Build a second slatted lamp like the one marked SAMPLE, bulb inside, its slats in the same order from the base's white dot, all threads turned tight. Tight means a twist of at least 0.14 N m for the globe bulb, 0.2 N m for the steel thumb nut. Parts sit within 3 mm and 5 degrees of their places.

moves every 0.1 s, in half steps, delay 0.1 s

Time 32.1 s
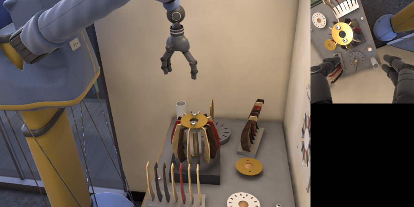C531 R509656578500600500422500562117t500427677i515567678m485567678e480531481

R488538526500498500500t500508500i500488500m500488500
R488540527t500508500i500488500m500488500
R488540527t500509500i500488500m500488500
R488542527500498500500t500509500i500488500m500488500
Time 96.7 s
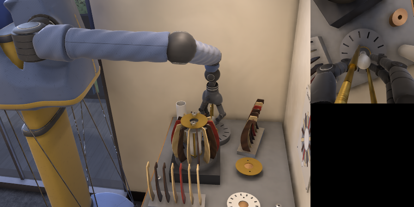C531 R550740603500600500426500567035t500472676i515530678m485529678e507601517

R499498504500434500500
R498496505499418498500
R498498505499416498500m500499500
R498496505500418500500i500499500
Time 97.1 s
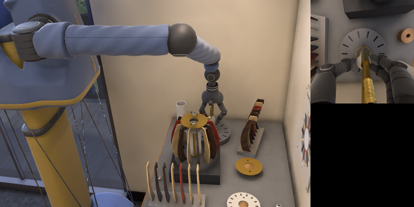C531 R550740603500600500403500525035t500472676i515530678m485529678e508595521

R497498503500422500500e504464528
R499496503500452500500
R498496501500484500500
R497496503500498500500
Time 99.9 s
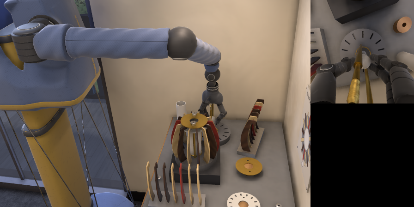C531 R550740603500600500412500548035t500472676i515530678m485529678e508597520

R499496503500416500500i500499500m500499500
R499496504500422500500e501466534
R497498503500452500500
R499496503
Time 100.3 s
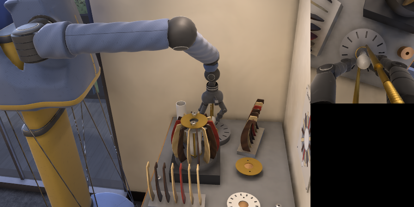C531 R550740603500600500401500488035t500472676i515529678m485529678e509589525

R501494502500498500500
hold
hold
R499498503500504500500t500503501i500495500
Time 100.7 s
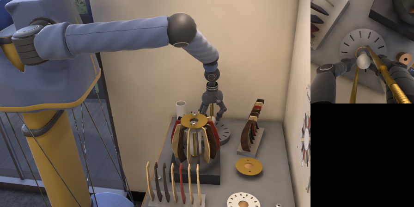C531 R550740603500600500402500480035t500472676i515530678m485529678e509588526

R499498503500514500500i500494500
R498498501500540500500t500501499i500498499m500498499
R498498501500566500500t500505498i500495498m500494499
R497498499500578500500t500510496i500491497m500491498
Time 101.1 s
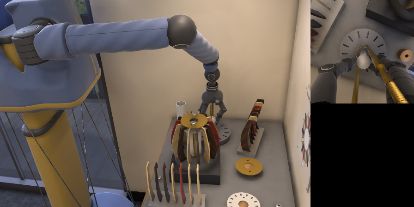C531 R550740603500600500400500494033t500473677i515528679m485528678e508590524

R499498498498580501500t500511496m500491498e497538484
R498498501498580501500t500512496i500490497m500491498
R498496501500576500500i500490497
R498496501500548500500
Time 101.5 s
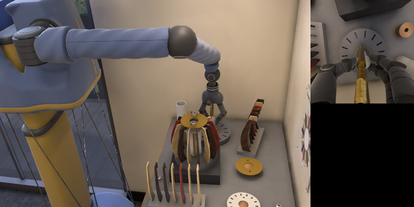C531 R550740603500600500414500551030t500474676i515527678m485526678e508598519

hold
Rt500510497i500491498m500492498
Rt500507498i500493498m500494498
hold
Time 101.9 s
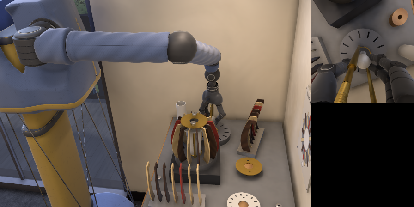C531 R550740603500600500427500568030t500474676i515527678m485526678e507601517

Rt500508498
hold
hold
R498496501
hold
hold
Rt500504499i500496499m500497499
Rt500499500i500499500m500499500
Rt500498500i500501500m500501500
Ri500502500m500502500
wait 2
R499498503500482500500
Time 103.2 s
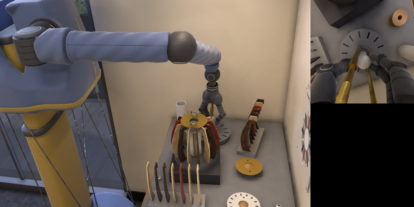C531 R550740603500600500426500568035t500472676i515530678m485529678e507601517

R499498504500450500500e505478521
R499496504499424498500
R498496507499416498500
R498498505500416500500
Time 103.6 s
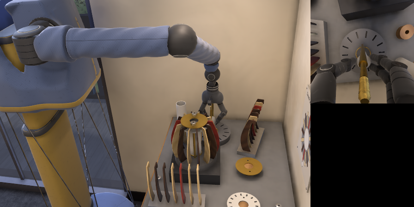C531 R550740603500600500405500533035t500472676i515530678m485529678e508596520

R497496503500418500500i500498500e503464527
R499496503500436500500m500499500
R499496503500468500500i500499500
Rm500498500
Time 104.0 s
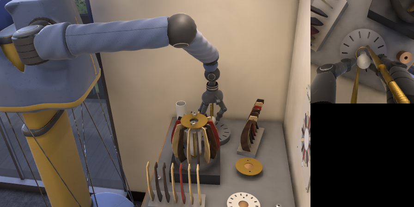C531 R550740603500600500402500481035t500472676i515530679m485529678e509588525

Rm500499500
hold
R499498503500502500500i500498499
R499498503500506500500t500504499i500495499m500496499
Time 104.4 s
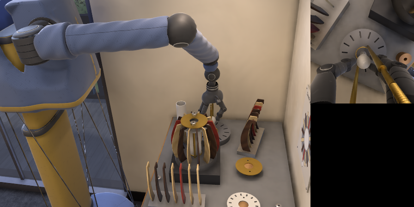C531 R550739603500600500402500481035t500472676i515530678m485529678e509588526

R498498501500524500500t500506499i500494499m500495499
R498498501500554500500i500495499
R498498501500574500500t500505499i500495499m500495499
R497498499500580500500t500506498i500494498m500494499
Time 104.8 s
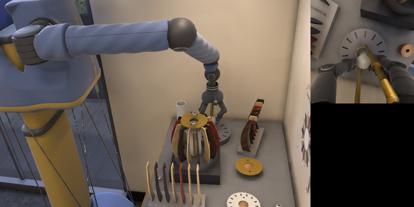C531 R550740603500600500400500508032t500474676i515528678m485528678e508591523

R498498501500582500500t500508497i500493498m500493498e499538485
R498498501498582501500t500509497i500492498
R498498501498562501500t500510496i500491497m500492497
R498498501500530500500m500491497
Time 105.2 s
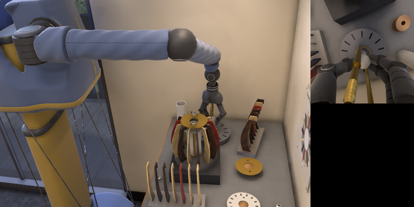C531 R550740603500600500422500563031t500474676i515528678m485527678e508599519

hold
Rt500510497
hold
Rt500505499i500495499m500496499
Rt500500499i500499500m500500501
R499496503500482500500t500499500i500501500m500501500
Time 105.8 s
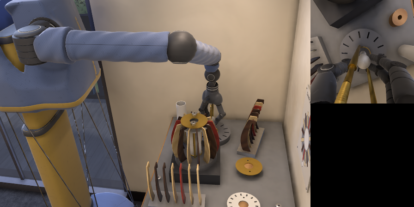C531 R550740603500600500427500568031t500474676i515528678m485527678e507601517

R499498504500448500500
R499498504499424498500e507464527
R499496504499416498500
R498496505500416500500
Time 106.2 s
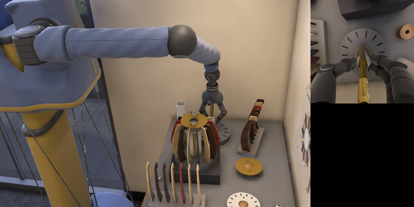C531 R550740603500600500406500533034t500473676i515529678m485529678e508596520

R498498505500418500500
R499498503500436500500
R498498501500468500500m500499500
hold
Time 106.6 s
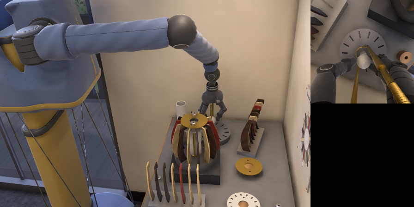C531 R550740603500600500402500481034t500473676i515530678m485529678e508589525

hold
hold
R497496503500504500500t500498501i500495500m500501500
R499496503500514500500
R498498501500540500500t500501500i500499500m500499500
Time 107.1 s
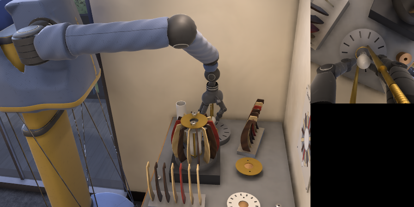C531 R550740603500600500402500481034t500472676i515529678m485529678e508589525

R498498501500566500500t500506498i500497498m500496499
R498498501500578500500t500509497i500494498m500493498
R500498500498580501500t500511497i500492498m500491498e499536490
R498498501498582501500t500511497i500491498m500491498
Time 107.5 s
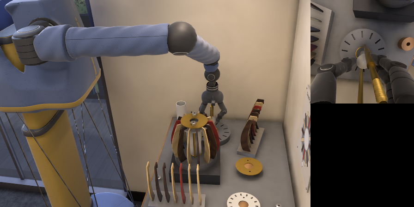C531 R550739603500600501403500523032t500474676i515528678m485528678e508595520

R498498501500576500500t500510497
R498498501500548500500t500511497i500489497m500490498e497520491
Ri500490497
Rt500509497i500491497m500492498
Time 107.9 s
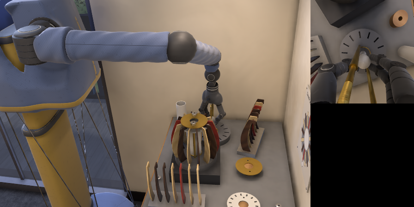C531 R550739603500600500426499567030t500475676i515527678m485527678e507600517

Rt500507498i500492498m500493498
Rt500506498i500494498m500494498
Rt500502500i500498500m500498500
Rt500499500i500501500m500501500
Rt500498500i500502500m500502500
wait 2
R499498503500494500500
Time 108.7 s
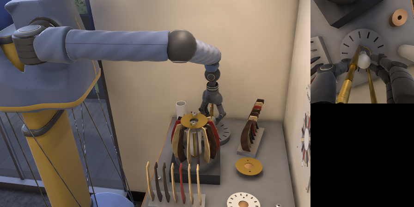C531 R550739603500600500426500568035t500473676i515530678m485530678e507600518

R499498503500466500500
R499498504499434498500
R498498505499418498500
R498498505500416500500e505466526
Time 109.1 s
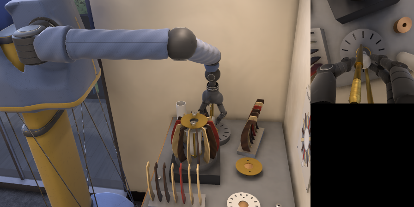C531 R550740603500600500412500547035t500472676i515530678m485530678e508597519

R499496504500418500500i500498500m500498500
R498496505500424500500
R497496503500452500500
R496498501500482500500
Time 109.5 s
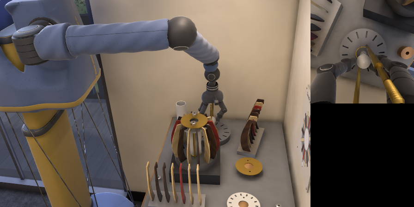C531 R550740603500600500401500488035t500472676i515530678m485529678e508589525

R498498501
hold
Rt500499500i500495500
R499498503500504500500m500501500
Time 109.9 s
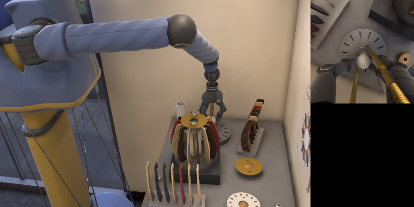C531 R550740603500600500402500480034t500472676i515529678m485529678e509588525

R499498503500514500500t500501500i500498500m500499500
R498498501500540500500t500507498i500496498m500495499
R500498500500566500500t500511497i500492497m500491498
R500498500500578500500t500512496i500491496m500490497e498534484
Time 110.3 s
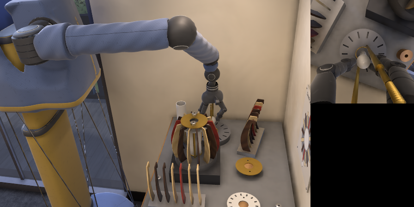C531 R550739603500600500400500494033t500473676i515527678m485528678e508590523

R498498501500580500500i500490497m500490497
R498498501498582501500
R498498501498576501500
R498498501500548500500
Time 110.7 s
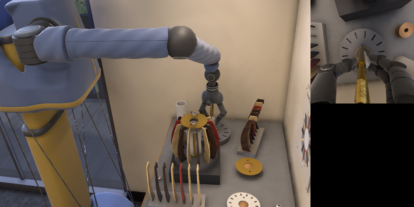C531 R550740603500600500414500551030t500475676i515527678m485527678e508598519

hold
hold
hold
Rt500505499i500495499m500495499
Rt500499500i500499500m500499500
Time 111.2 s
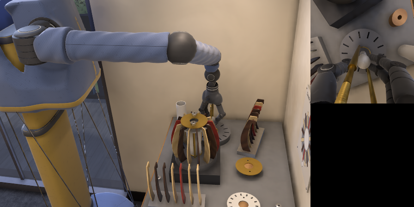C531 R550740603500600500427500568030t500475676i515527678m485527678e507601517

R499498503500482500500i500501500m500501500
R499498504500448500500t500499500m500501500e505478520
R499498504499424498500
R499496504499418498500
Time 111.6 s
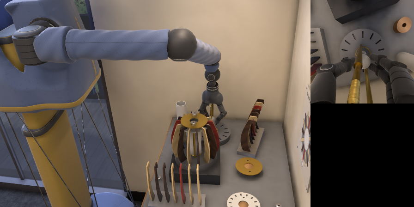C531 R550740603500600500412500548034t500473676i515529678m485529678e508599518

R499496504500416500500e504464528
R498498505500416500500
R497498503500434500500
R498498501500470500500
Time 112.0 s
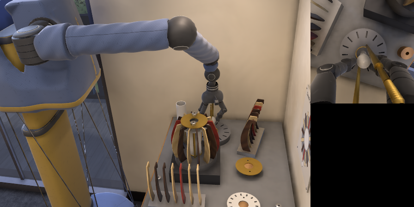C531 R550740603500600500401500488034t500473676i515529678m485529678e508590524

R499496503500492500500
Ri500498499
Rt500501499
R499498503500502500500t500501500m500499500
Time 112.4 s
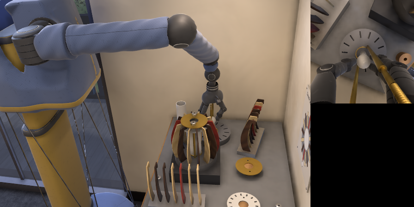C531 R550740603500600500402500480034t500473676i515529678m485529678e509588525

R499498503500506500500t500505499i500495499m500495499
R498498501500526500500t500507498i500493498m500493498
R498498501500554500500t500507498
R498498501500574500500e500534483
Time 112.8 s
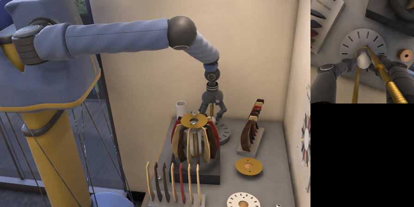C531 R550740603500600500400500494031t500474676i515528677m485528678e508590524

R497498499500580500500t500508498i500492499m500493499
R498498501498580501500t500509497i500491498m500493498
R497498499498580501500t500510497m500492498
R498498501500562500500t500511497
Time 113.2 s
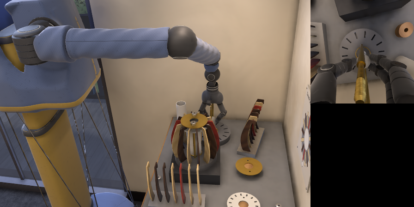C531 R550740603500600500414500551030t500474676i515527678m485527678e508597519

R498498501500532500500i500490498m500492498
hold
R499498503t500507498i500493498m500494499
hold
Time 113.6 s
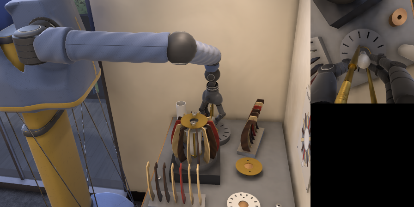C531 R550740603500600500427500568030t500475676i515528678m485527678e507601517

Rt500503499i500496499m500497499
Rt500501500i500499500m500499500
Rt500499500i500501500m500501500
Rt500499500i500501500m500502500
R499498503499482498500t500499500i500501500
R499498504499448498500e504478518
R499498504500424500500
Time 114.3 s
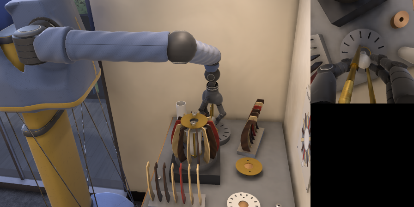C531 R550740603500600500420500560034t500473676i515530678m485530678e507601517

R499496504500416500500e507462525
R497498503500416500500m500499500
R498496505500416500500i500498500
R497498503500436500500m500498500
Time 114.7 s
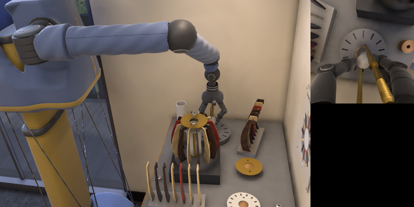C531 R550740603500600500400500502035t500473676i515530678m485529678e508592522

R499496503500470500500i500499500
hold
hold
R498498501500504500500t500503500
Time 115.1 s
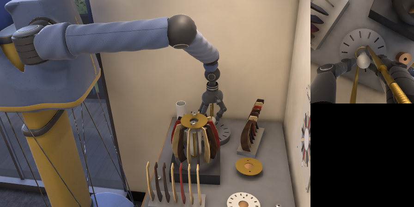C531 R550740603500600500402500481034t500473676i515529678m485529678e509589525

R498498501499512498500t500504499i500495499m500496499
R498498501499540498500t500508498i500492498m500493498
R498498501500566500500t500510496i500490497m500491497e499530485
R500498500500578500500m500491497
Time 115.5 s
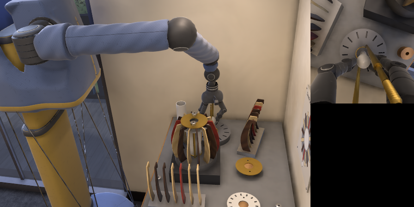C531 R550740603500600500400500501031t500474676i515528678m485527678e508591523

R500498500500580500500t500511496i500491497
R498498501500580500500t500510497m500491498
R498498501500576500500e498536488
R498498501500548500500
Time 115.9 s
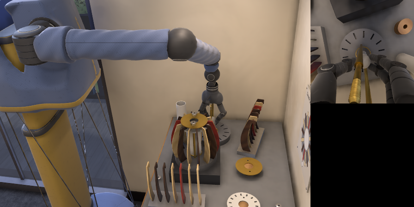C531 R550740603500600500418500557030t500475676i515528678m485527677e508598518

hold
Rt500508498i500492498m500493498
R499498503498500501500t500506498i500494498m500494498
hold
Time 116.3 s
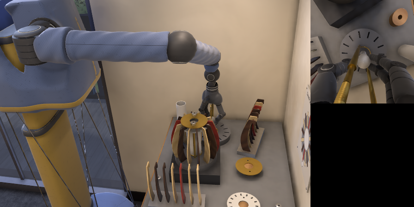C531 R550740603500600500427500568030t500475676i515528678m485527678e507601517

hold
Rt500505499i500495499m500495499
Rt500502500i500498500m500498500
R499498503500494500500t500499500i500501500m500501500
R499498503500466500500t500498500i500501500m500501500
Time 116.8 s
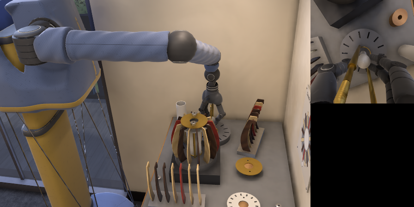C531 R550740603500600500426500568031t500474676i515529678m485528678e507600518

R499498504500434500500
R499498504500418500500
R498498505500416500500e505464526
R499496503500416500500
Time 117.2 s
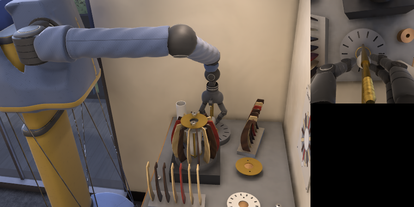C531 R550740603500600500403500525034t500472676i515530678m485529678e508596521

R497496503500422500500
R497496503500452500500
R497498503500482500500
Ri500499500
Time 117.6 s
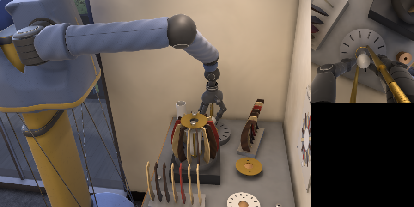C531 R550740603500600500402500481035t500472676i515530678m485529678e509589525

Rm500499500
hold
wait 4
R499498503500504500500t500503501i500495500m500495500
R499498503500514500500
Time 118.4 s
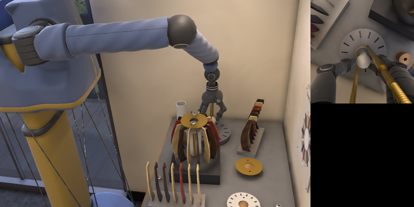C531 R550740603500600500402500481034t500472676i515529678m485528678e509589525

R498498501500540500500t500499500i500499500m500499500
R498500501500566500500t500504498i500496498m500497499e500534483
R499500498500578500500t500509496i500493497m500493497
R500498500500580500500t500513496i500491497m500491497
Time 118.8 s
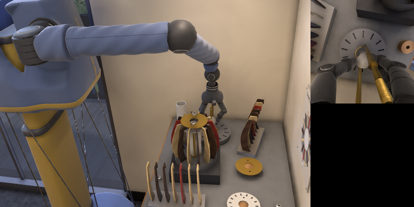C531 R550740603500600500401500516032t500473676i515527678m485527678e508592522

R498498501500580500500
R498498501500576500500i500490498m500491498e498534488
R498498501498548501500
hold
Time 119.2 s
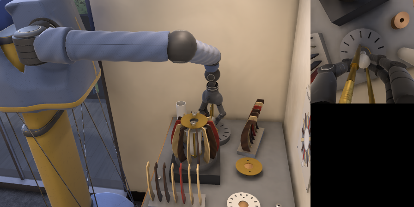C531 R550740603500600501425499566030t500475676i515527678m485527678e507600518

Ri500490497m500490497
hold
Rt500508497i500493498m500493498
Rt500503499i500498499m500498499
Rt500499500i500501500m500501500
Rt500498500i500502500m500502500
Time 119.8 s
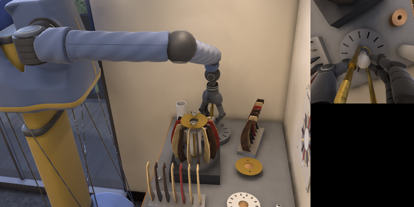C531 R550740603499600500426500568031t500474676i515528678m485527678e507601518

R499498503500494500500
R499498503500466500500
R498498505499434498500
R498498505499420498500
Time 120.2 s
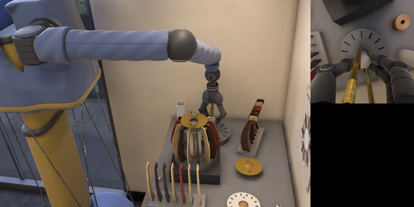C531 R550740603500600500416500554035t500472676i515530678m485529678e508599519

R498498505500416500500e505466526
R499496504500416500500i500499500m500499500
R498496505500422500500
R497498503500452500500
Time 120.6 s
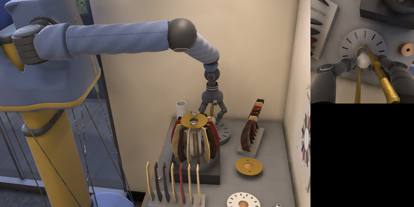C531 R550740604500600500400500495035t500472676i515530678m485529678e508591524

R498498501500482500500
R498498501
hold
R499498503500502500500t500503501i500495500
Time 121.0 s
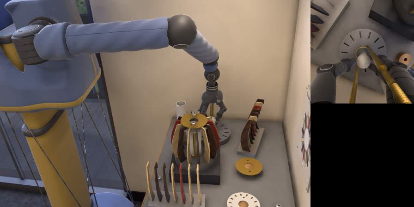C531 R550740603500600500402500480034t500472676i515530678m485529678e509589525

R497498503500504500500
R499498503500512500500t500499500i500499499
R498498501500540500500t500504498i500496498m500496499e500518489
R498498501500566500500t500509496i500493497m500492498
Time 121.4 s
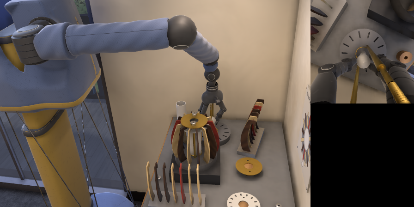C531 R550740603500600500401500488033t500473677i515528678m485529678e509590525

R498498501500578500500i500493498m500493498
R500498500500582500500t500509497i500493498
R497500499500582500500t500509497i500492498m500493498e495538480
R497500499500576500500t500510497i500492498m500493498
